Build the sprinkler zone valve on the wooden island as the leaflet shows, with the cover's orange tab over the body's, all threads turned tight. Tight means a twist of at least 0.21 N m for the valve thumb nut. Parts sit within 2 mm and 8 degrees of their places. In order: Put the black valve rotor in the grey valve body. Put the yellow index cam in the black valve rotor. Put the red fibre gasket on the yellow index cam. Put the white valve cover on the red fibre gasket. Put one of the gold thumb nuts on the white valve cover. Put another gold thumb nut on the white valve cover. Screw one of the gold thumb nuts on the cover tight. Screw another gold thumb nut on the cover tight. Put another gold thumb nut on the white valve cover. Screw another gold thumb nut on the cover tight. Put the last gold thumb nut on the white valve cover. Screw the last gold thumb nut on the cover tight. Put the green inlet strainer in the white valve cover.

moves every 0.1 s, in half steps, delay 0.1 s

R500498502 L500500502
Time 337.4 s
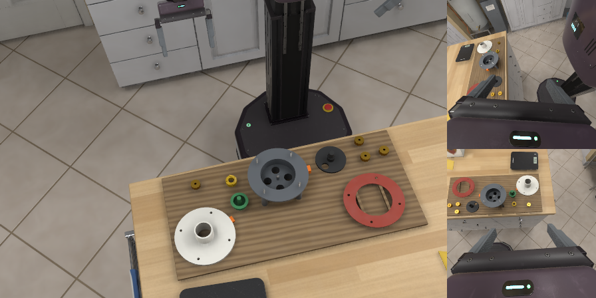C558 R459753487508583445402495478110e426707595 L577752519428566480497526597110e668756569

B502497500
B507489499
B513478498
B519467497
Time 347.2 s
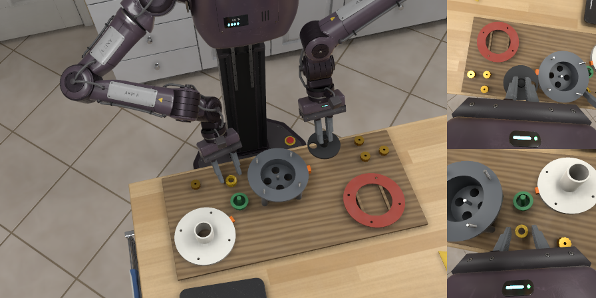C558 R479829436523584451410500457044e386766477 L544802446508589456402500482015e597700492

L459490484500560500500e535528521
L459494482500560500500e537538515
L459498484500560500500e524530509
L459498484498558500500e515520504
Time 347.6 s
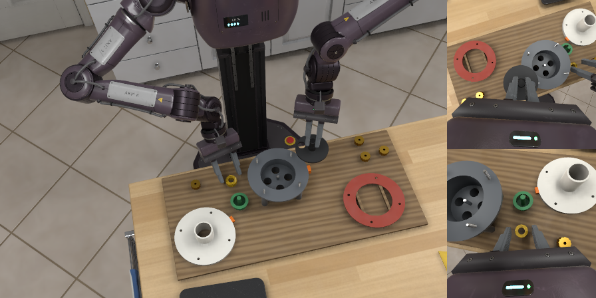C558 R479829436523584451410500457044e386766477 L535800442488590457404500528015e604705497

L457498484498560502500e504510497
L455498484500560500500
L453500485500560500500
L451502483500560500500
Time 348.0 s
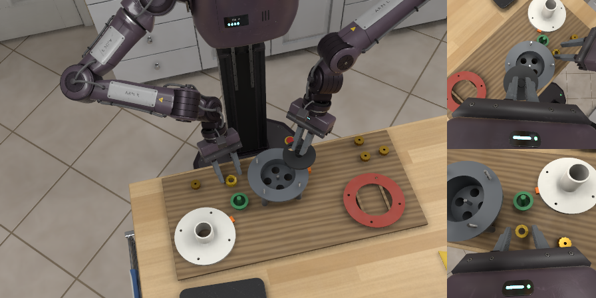C558 R479829436523584451410500457044e386766477 L525800437470590467426500568015e605707496

L451508481500558500500
L449516481500556500500
L460518486498542502500
L475516492498526502500
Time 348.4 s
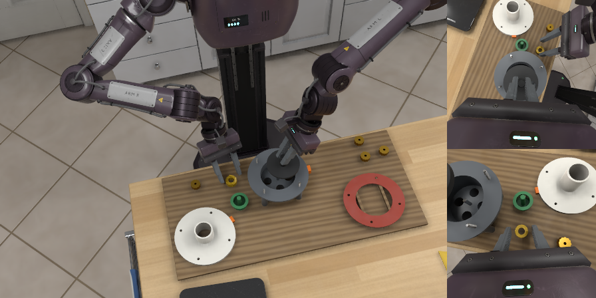C558 R479829436523584451409500457044e386766477 L514803433459590483462500592015e598708488

L488510500500512500500
L498502502
hold
hold
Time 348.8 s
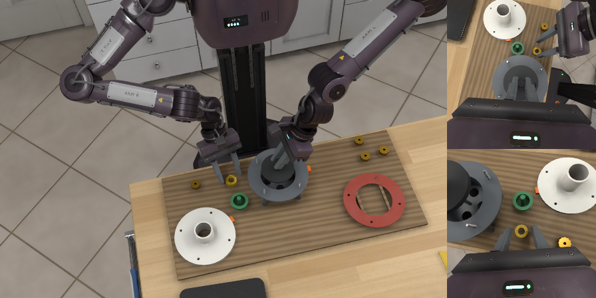C558 R479829436523584451410500457044e386766477 L511805432457589486469500595015e595710484

hold
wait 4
L500508502e493500495
L500520502
L503532504
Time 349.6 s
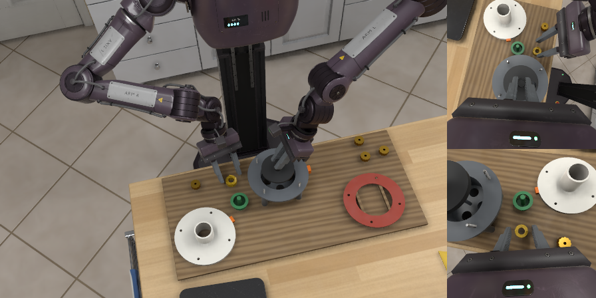C558 R479829436523584451409500457044e386766477 L512806432457589486469500595015e594710484

L503538504
L502532502
L501524504
L501520504498498500500
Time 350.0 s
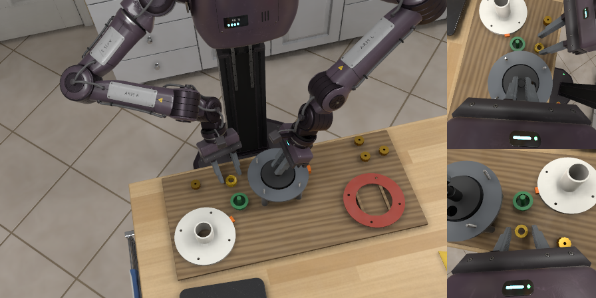C558 R479829436523584451409500457044e386766477 L512815432457589486469500595015e593714482

L501518504
L500516502
L500516502
L500510502
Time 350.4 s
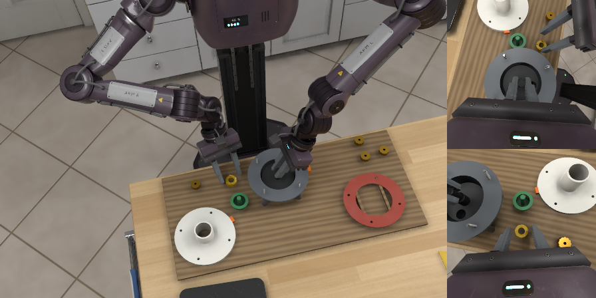C558 R479829436523584451410500457044e386766477 L512818432457589485468500595015e593716481

hold
hold
hold
hold
R504504499
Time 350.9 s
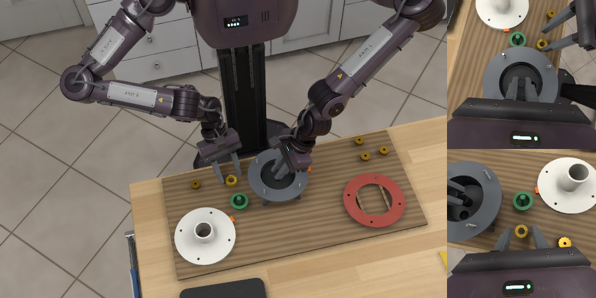C558 R479829436523584451410500457044e386766477 L512820432457589486468500595015e593717480

R506510499500498500500
R506516499
R502520500
R500520502
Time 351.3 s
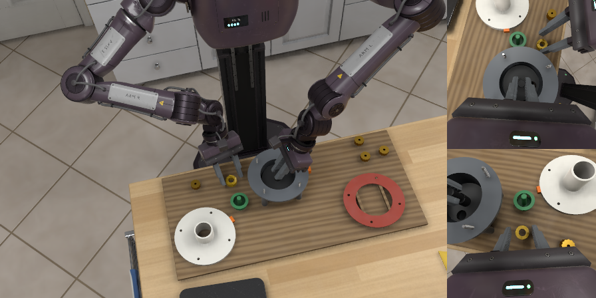C558 R480832435523584452410500457044e387767477 L512820432457589486468500595015e593717480

R500514502
hold
R500500502
hold
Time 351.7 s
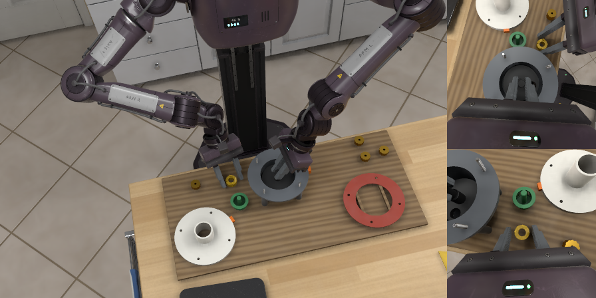C558 R480834435523584452410500457044e386767478 L512820432457589486468500595015e593717480

R501500504498500500460 L502500502500500500520
R501500504498500500460
R500498502500500500460 L501498504
hold
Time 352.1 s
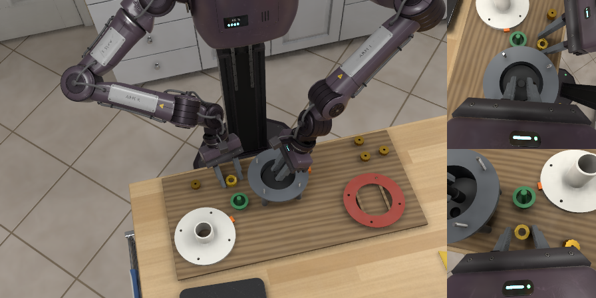C558 R480834435523584451410500457031e386767479 L512820432457589486468500595034e593717480

R500498502500500500469
hold
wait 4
R500486502 L500486502
R502468502 L502470502500500500512
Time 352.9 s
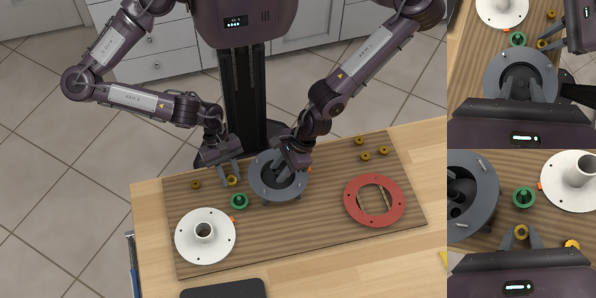C558 R480834435523584451410500457030e386767479 L512820432457589486468500595035e593717480

R502444502500498500500 L516452502502502498500
R505422503500494500500 L535444503501502496500
R512410502500488500500 L565456503503502490500
R526408500500484502500e530456445 L592476505506502485500e525486533
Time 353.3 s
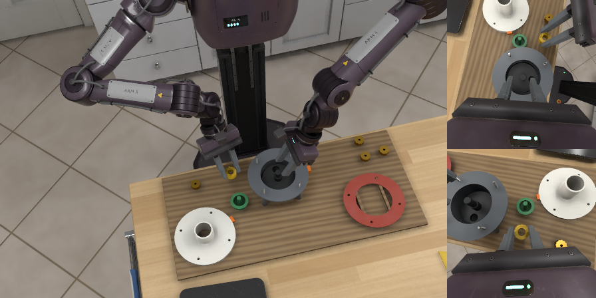C558 R481818435527584452412500452030e388764473 L520809432461591487469500595046e597710486

R554426496500482502500e550444426 L606490503507502481500e530502528
R582450492500480502500e566444424 L609498500507504479500e523506521
R596474490500480500500e575448430 L609502500507504477500e518504514
R598490490500482500500e574454443 L609502502507504477500e514506512
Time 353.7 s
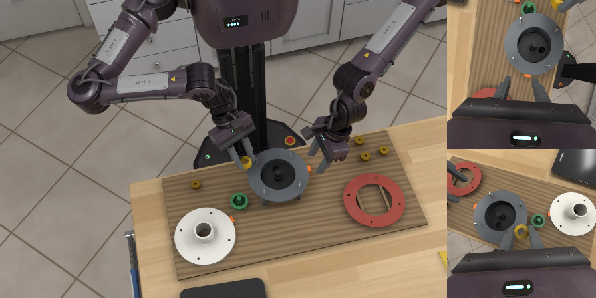C558 R497806433532584457420500440030e402752458 L543807432475597493472500596047e603710492

R590502493500484500500e571478459 L606504505507504477500e511516508
R578510495500486500500e561502473 L602512505507504477500e506514501
R546520499500490498500 L589538503505504477500e503526492
R514522502 L571562502505504479500e497536480
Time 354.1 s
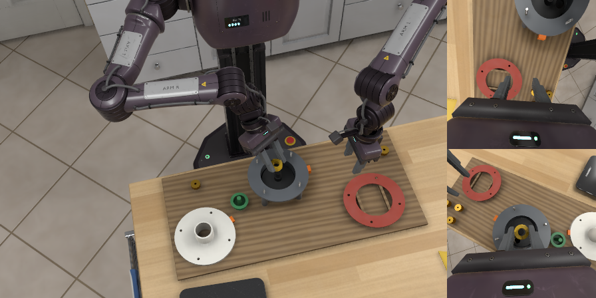C558 R513808431536584460426499432030e414749451 L564810432489599497474500597047e606712494

R498514502500498498500 L547574503504502483500e492542475
R496504501 L527570502503502490500e493544477
L512554502e496538484
L504534501
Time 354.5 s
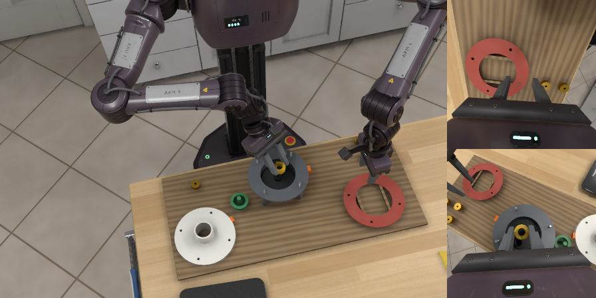C558 R514811431537584461427500431030e414751452 L574826432499600501476499597047e606721491

L500516502498500498500
hold
hold
hold
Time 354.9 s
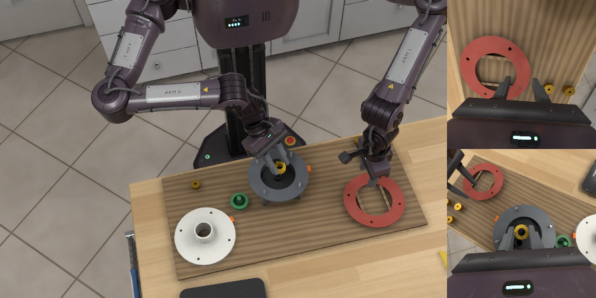C558 R514811431537584461427500431030e414752452 L574829432500600500476500597047e606724490

hold
hold
R496498503 L496498503
hold
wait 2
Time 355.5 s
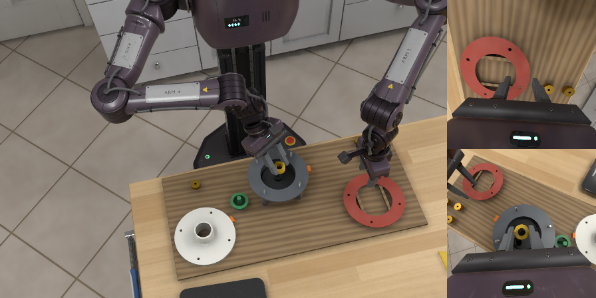C558 R514811431537584461427500431030e414751452 L574829432500600500476500597047e606724490

hold
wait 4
R494506503
R492514503500502500500
R494516503
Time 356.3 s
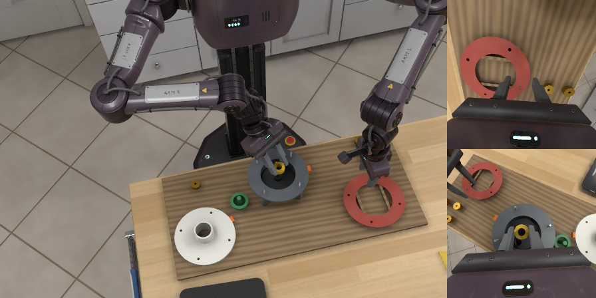C558 R513812431537584461427500431030e413752452 L574829432500600500476500597047e606724490

R496516503
R498512502
R498508502
hold
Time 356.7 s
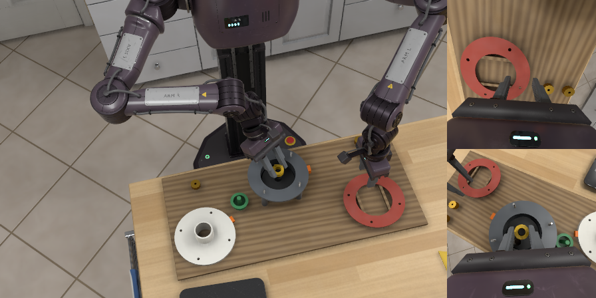C558 R513815431537584460427500432030e413754453 L574829432500600500476500597047e606724490

hold
hold
R498504502 L497504505
R498508502 L497510507
R498512502 L497516507
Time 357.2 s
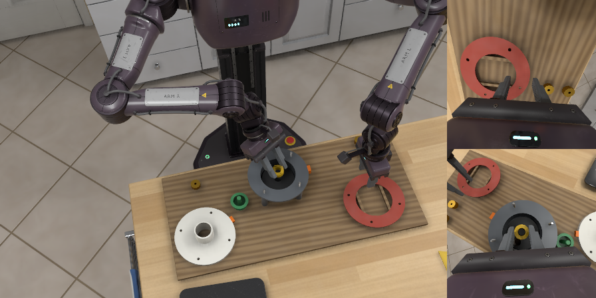C558 R513816432537584460427500432030e413754453 L574829432500600500476500597047e606724490

R498514502 L499520506
R498512502 L499518504
R498508502 L498514502
R498504502
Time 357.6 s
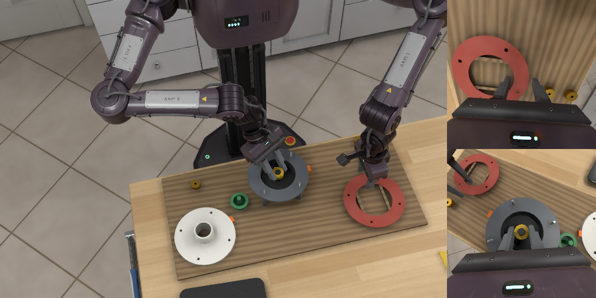C558 R513819432537584461427500432030e412756453 L574834433500600500476500597047e605726489

L498500502
hold
R498500502500500500512 L498498502500500500460
L498498502500500500460
L498498502500500500460
hold
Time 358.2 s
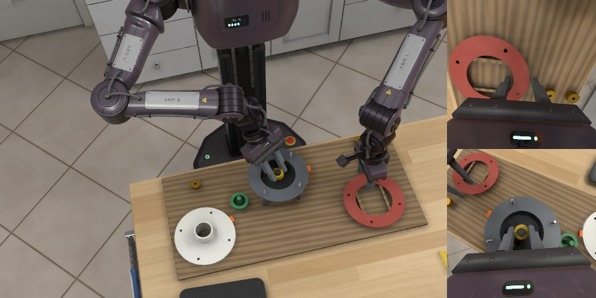C558 R513820432537584460427500432030e412756454 L573835433500600500476500597047e605727489

L498498502500500500460
L498498502500500500490
L498498502500500500490
L498498502500500500490
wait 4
R498482502 L498484502
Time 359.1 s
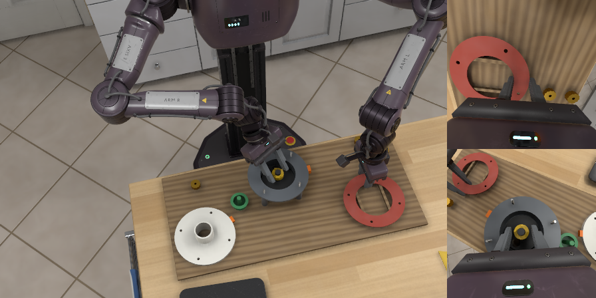C558 R513820431537584461427500432042e412756454 L573835433500600500476500597033e605727489

R496462501500500500530 L496468503
R487440496 L485446506500504500500
R474424486 L469432511500506498500
R449428471498502498500 L452426515500510498500
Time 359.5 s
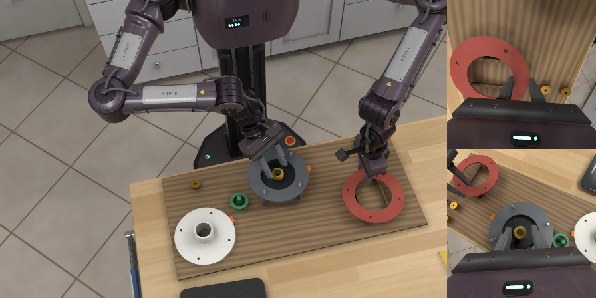C558 R511810430537584461427500432042e412752453 L571826434500600500478500598033e606724491

R427444456 L438428519500516500500
R413468446498502498500 L427438523502518500500
R408490441497502496500 L421452524502518500500
R406500441497502496500 L414472523500520500500e463478471
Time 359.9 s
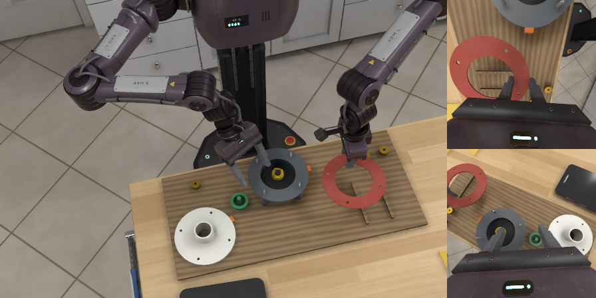C558 R492801418538583458426500433072e394746462 L555811438500600500491500600033e602716489

R406498441496502499500 L413488525500522500500
R406500441496504499500 L413500525500520500500
R411506442 L413506525500518502500
R420530449498502498500 L417510524500516502500
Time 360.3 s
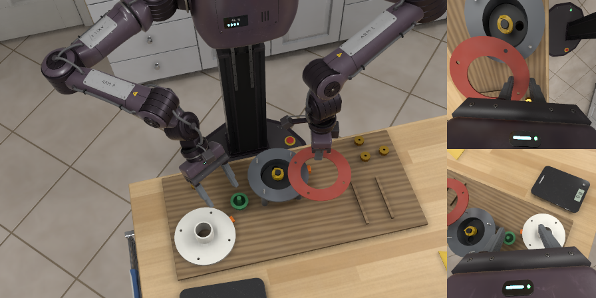C558 R474801406538581456424500435072e383745471 L537810443500600500505500600033e595713483

R431554456495502497500e476504532 L424512521500512502500
R453572467e490510516 L444510516500508500500
R474574477 L465506511500504500500
R494560487500502500500 L487502506
